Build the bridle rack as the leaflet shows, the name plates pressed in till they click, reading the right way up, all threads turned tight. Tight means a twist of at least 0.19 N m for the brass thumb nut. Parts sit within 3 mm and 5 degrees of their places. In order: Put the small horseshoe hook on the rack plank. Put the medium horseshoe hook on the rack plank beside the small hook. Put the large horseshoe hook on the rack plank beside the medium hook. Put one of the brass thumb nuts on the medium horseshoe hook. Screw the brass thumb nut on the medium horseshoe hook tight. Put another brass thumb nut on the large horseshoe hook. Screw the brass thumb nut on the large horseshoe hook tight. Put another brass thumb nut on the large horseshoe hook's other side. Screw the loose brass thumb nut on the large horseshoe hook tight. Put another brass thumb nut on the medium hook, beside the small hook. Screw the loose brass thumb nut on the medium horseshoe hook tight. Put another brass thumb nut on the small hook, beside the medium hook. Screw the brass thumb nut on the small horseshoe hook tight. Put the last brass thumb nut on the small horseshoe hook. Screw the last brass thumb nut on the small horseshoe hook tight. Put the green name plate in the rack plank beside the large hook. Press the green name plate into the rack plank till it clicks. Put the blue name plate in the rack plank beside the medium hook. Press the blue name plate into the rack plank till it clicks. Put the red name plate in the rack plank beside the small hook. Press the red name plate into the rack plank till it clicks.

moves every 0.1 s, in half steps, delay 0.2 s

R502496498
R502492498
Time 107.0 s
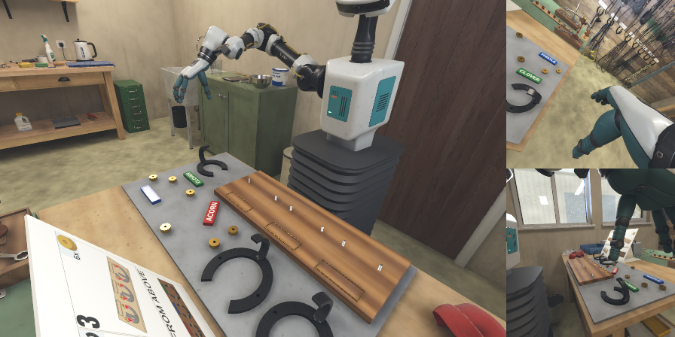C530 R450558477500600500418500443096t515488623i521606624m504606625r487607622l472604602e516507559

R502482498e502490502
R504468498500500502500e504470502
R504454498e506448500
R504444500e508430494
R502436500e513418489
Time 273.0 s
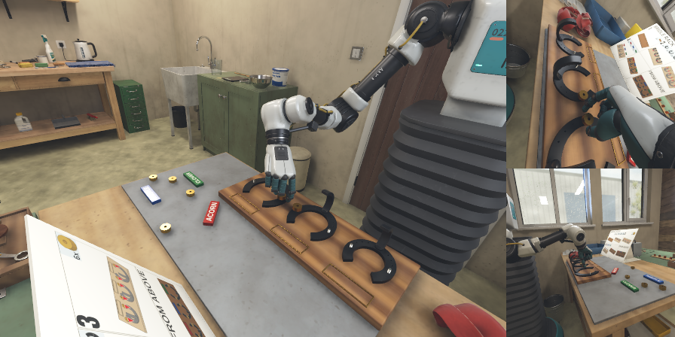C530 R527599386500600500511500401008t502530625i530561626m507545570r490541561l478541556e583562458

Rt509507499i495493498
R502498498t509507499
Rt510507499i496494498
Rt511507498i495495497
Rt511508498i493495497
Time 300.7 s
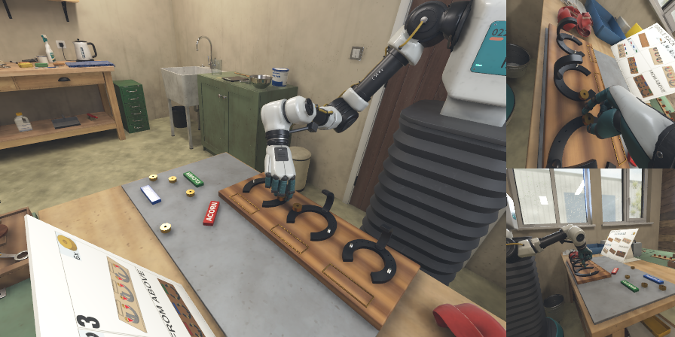C530 R527599386500600500511500401003t503533625i527557625m507545570r490541561l478541556e583562458

Rt511509497i494493497
Rt510510497i494492497
Rt509511497i496491497
hold
Rt503499500i498502500
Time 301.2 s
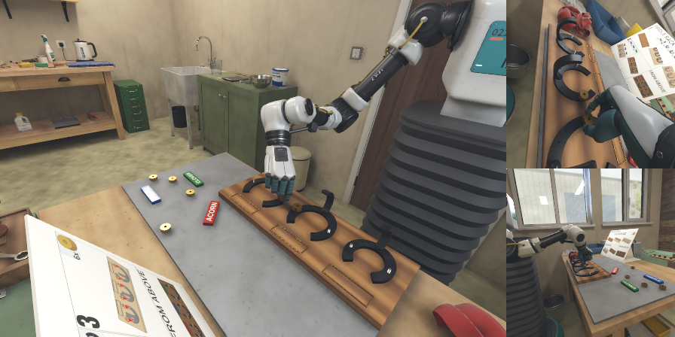C530 R527599385500600500511500401009t511529625i520561626m507545570r490541561l478541556e583562458

Rt502496500i499505500
Rt500496500i501505500
Rt493498500i506502500
Rt487503500i512498500
Rt485507500i514494500
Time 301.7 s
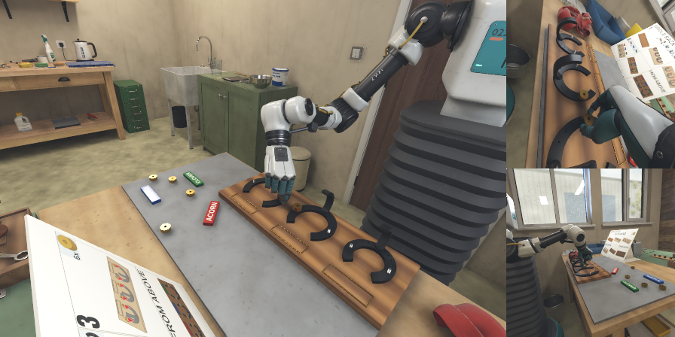C530 R527599385500600500511500401015t517525625i515566626m507545570r490541561l478541556e583562458

Rt490508499i510492499
Rt498509499i503492499
Rt505510499i496490498
Rt508510499i493490498
Rt509507499i495493498
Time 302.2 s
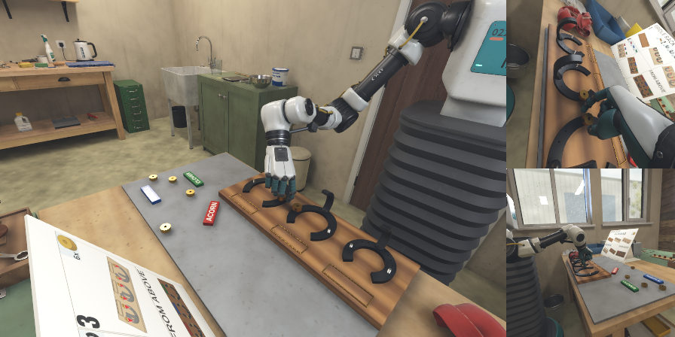C530 R527599386500600500511500401004t501533624i531559625m507545570r490541561l478541556e583562458

Rt509506499i496494498
Rt510506499i496494497
Rt510506498i494495497
Rt511507498i493494497
Rt511508497i493494497
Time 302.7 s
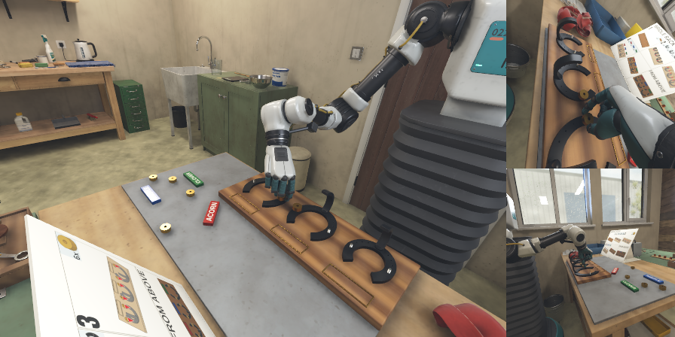C530 R527599386500600500511500401003t504533624i527557625m507545570r490541561l478541556e583562458

Rt511509497i494492497
Rt510510497
Rt509511497
Rt504500500i498501500
Rt503497500i499504500
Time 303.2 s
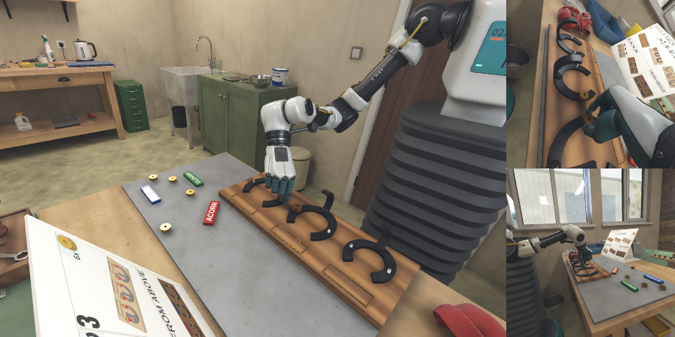C530 R527599385500600500511500401010t513529624i517562626m507545570r490541561l478541556e583562458

Rt501496500i499504500
Rt496498500i503503500
Rt490501500i510500500
Rt485505500i514495500
Rt487507500i513493500
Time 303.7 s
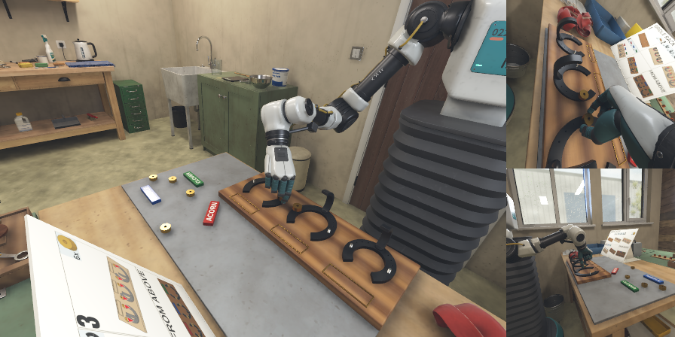C530 R527599386500600500511500401015t516525624i516566626m507545570r490541561l478541556e583562458

Rt494508499i505492499
Rt502510499i498491498
Rt508511499i494490498
Rt510507500
Ri495493498
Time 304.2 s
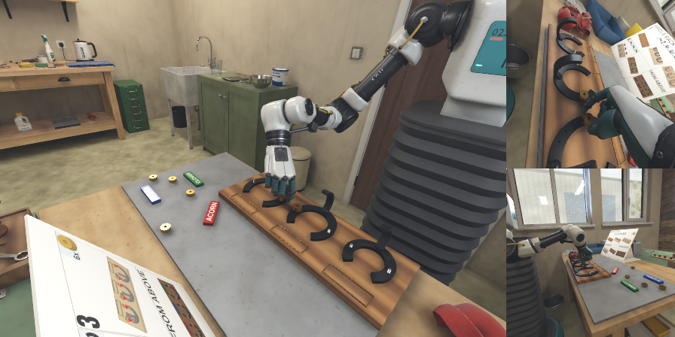C530 R527599386500600500511500401004t501533624i531558625m507545570r490541561l478541556e583562458

Rt509506499i495494497
Rt510506498i495494497
Rt511507498i494494497
R502498500t512508498i494493497
Rt512508498i494493497
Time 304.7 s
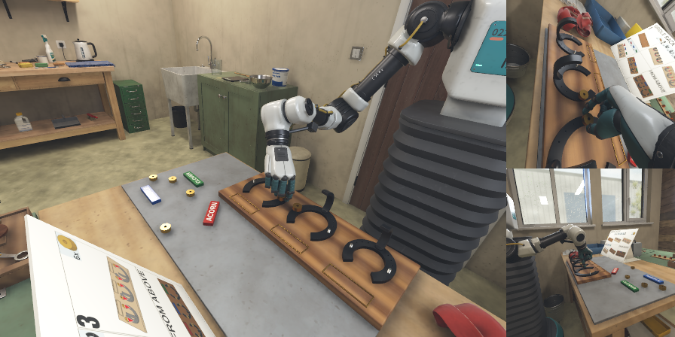C530 R527599386500600500511500401004t504532625i526558626m507545570r490541561l478541556e583562458

Rt511510497i495492497
Rt509511497i496490497
Rt505501499i497500499
Rt503498499i498502499
Rt502496499i499504499
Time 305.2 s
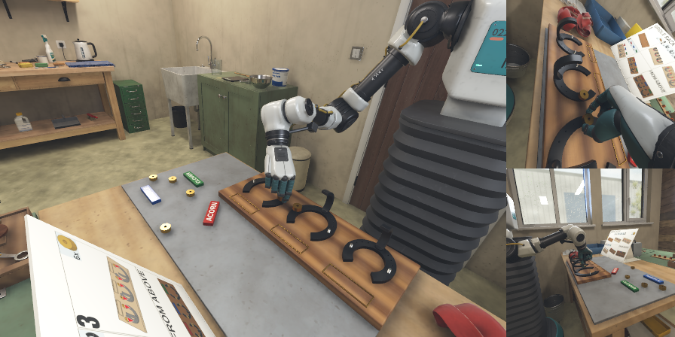C530 R527599386500600500511500401010t514529625i517563626m507545570r490541561l478541556e583562458

Rt499497500i502503500
Rt492499500i507501500
Rt486503500i513497500
Rt485507500i514493500
Rt491508500i509492500
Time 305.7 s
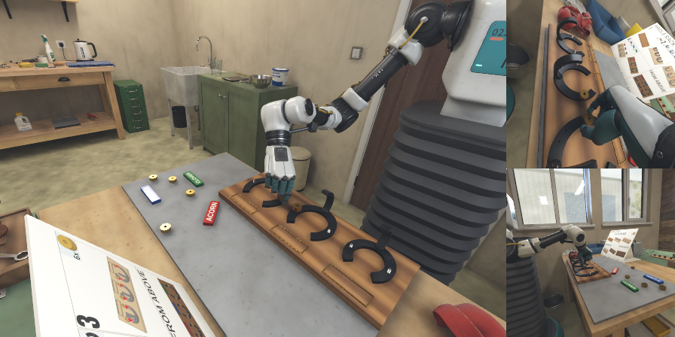C530 R527599386500600500511500401016t514525624i518567625m507545570r490541561l478541556e583562458

Rt500509500i501491499
Rt506510499i494490498
Rt508510499i493490498
Rt509507499i495493498
Rt509506499i496493497
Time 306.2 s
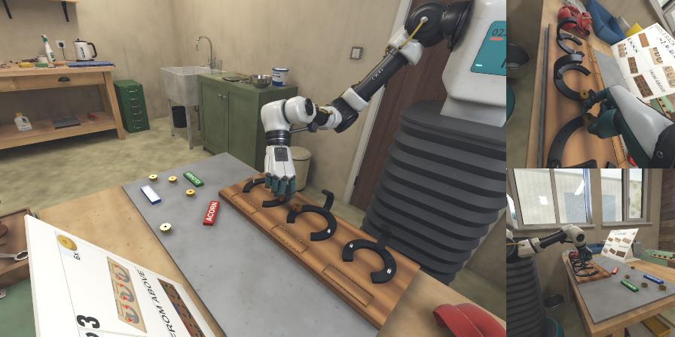C530 R527599386500600500511500401002t502534624i529557625m507545570r490541561l478541556e583562458

Rt510506499i495494497
Rt511506498i494494497
Rt511507498i493494497
Rt512508498i494493497
Rt511509498i494491497
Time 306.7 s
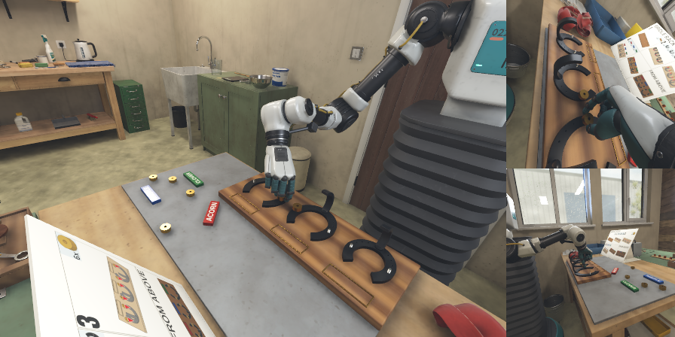C530 R527599386500600500511500401005t505532624i525559626m507545570r490541561l478541556e583562458

Rt510510497
Rt509511497i498490497
Rt504499499i499501499
Rt502496499i499504499
Rt500496499
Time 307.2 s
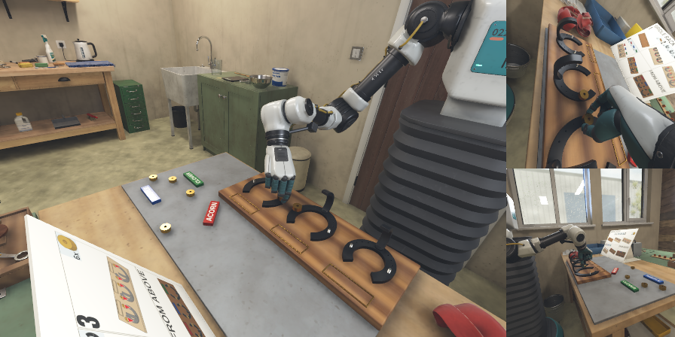C530 R527599386500600500511500401010t514529625i516563626m507545570r490541561l478541556e583562458

Rt494498500i504502500
Rt488501500i511498500
Rt485506500i515494500
Rt488508500i511492500
Rt496509500i504492500
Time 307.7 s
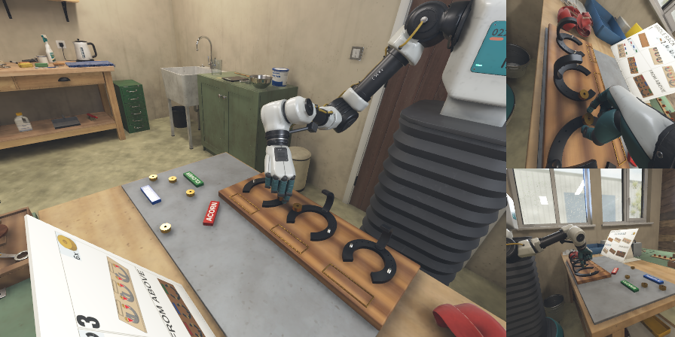C530 R527599386500600500511500401015t511525624i520566625m507545570r490541561l478541556e583562458

Rt504510500i497491499
Rt508510499i494490497
Rt509507500
R502498498t509506499i495493497
Rt510506499i495494498
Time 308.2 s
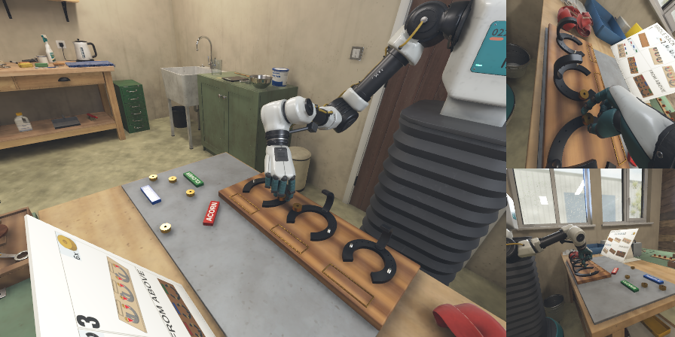C530 R527599386500600500511500401002t502534624i529557625m507545570r490541561l478541556e583562458

Rt510506498i494494497
Rt511506498i493494497
Rt512507498i493493497
Rt512508498i494492497
Rt511510497i495491497
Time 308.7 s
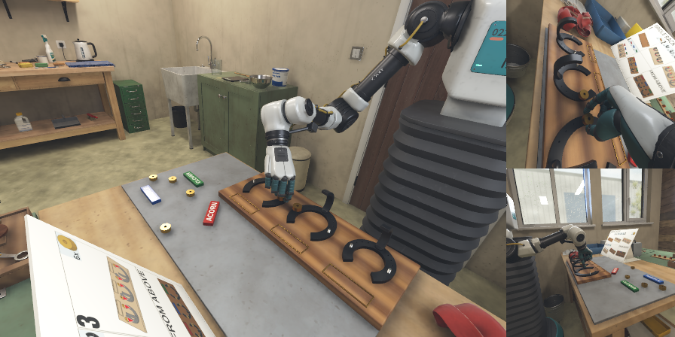C530 R527599386500600500511500401007t506531624i523560626m507545570r490541561l478541556e583562458

Rt509511497
Rt505501500i498500500
Rt503498500i499503500
Rt502496499i500504499
Rt497497499i502503499
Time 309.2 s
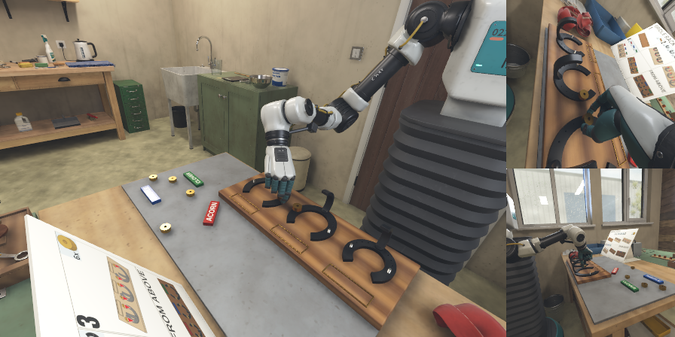C530 R527599385500600500511500401011t516528625i515563626m507545570r490541561l478541556e583562458

Rt491500500i509500500
Rt485504500i513496500
Rt486507500i514493500
Rt493508500i507493500
Rt501509500i499491499
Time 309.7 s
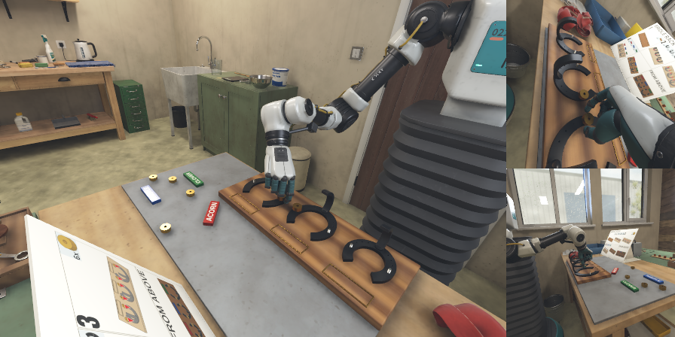C530 R527599386500600500511500401012t505527624i526564625m507545570r490541561l478541556e583562458

Rt507511499i494490498
Rt508510498i494490497
Rt509507499i495493498
Rt509506499
Rt510506499i495494497
Rt511506498i494494497
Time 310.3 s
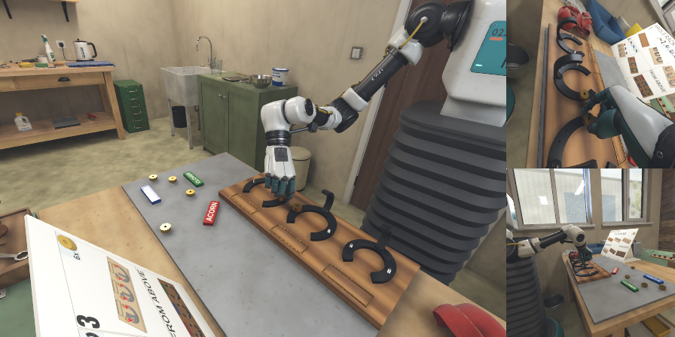C530 R527599386500600500511500401002t503534624i528557626m507545570r490541561l478541556e583562458

Rt511507498i493494497
Rt512508498i494493497
Rt511510497i494491497
Rt510511497
Ri498490497
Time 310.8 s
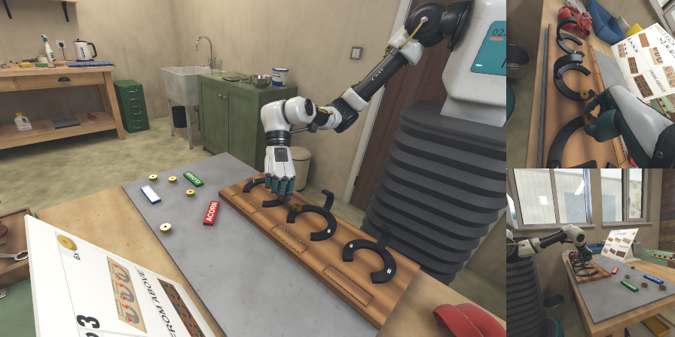C530 R527600386500600500511500401009t509530625i521561626m507545570r490541561l478541556e583562458

Rt504499499i499502499
Rt502496499i499504499
Rt499496500i500504500
Rt493498500i506502500
Rt487502500i512498500
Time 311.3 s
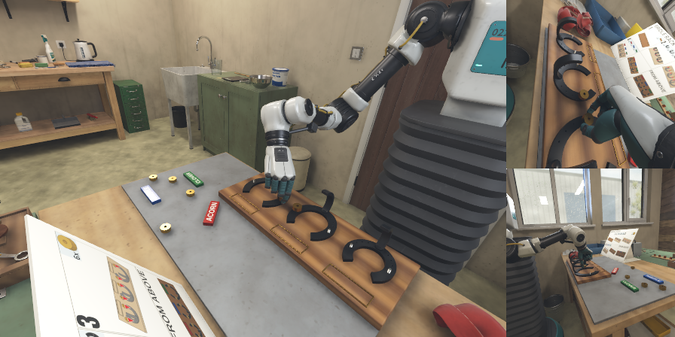C530 R527600386500600500511500401013t517527624i516565625m507545570r490541561l478541556e583562458

Rt485507500i514494500
Rt490508500i510492500
Rt498509500i503492499
Rt505510499i496490498
Rt508510499i493490498
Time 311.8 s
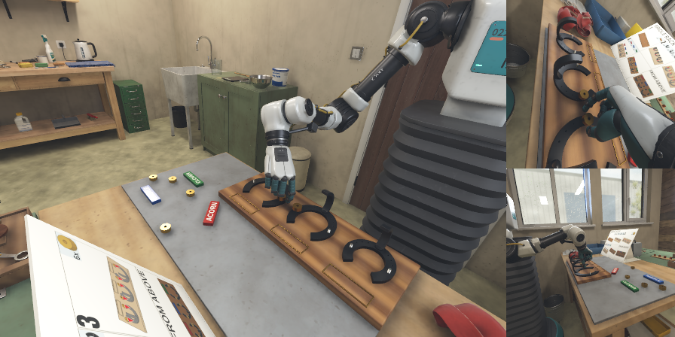C530 R527599386500600500511500401008t501530624i530562626m507545570r490541561l478541556e583562458

Rt509507499i495493498
Rt509506499i495493497
Rt509506499i495493497
Rt510506498i494494497
Rt511507498i494494497
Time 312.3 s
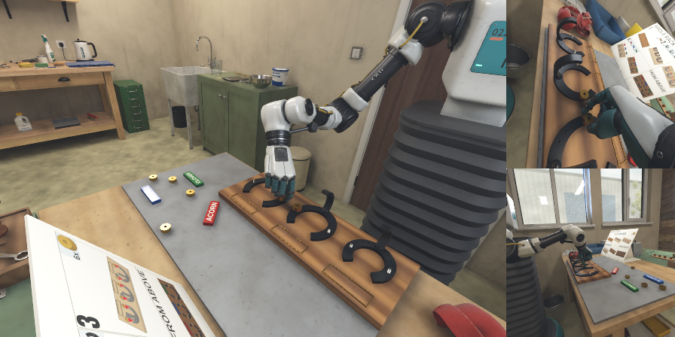C530 R527599386500600500511500401002t503534624i528557626m507545570r490541561l478541556e583562458

Rt512508498i494493497
Rt512509498i495492497
Rt511510497i495491497
Rt509511497
Rt504500499i497501499
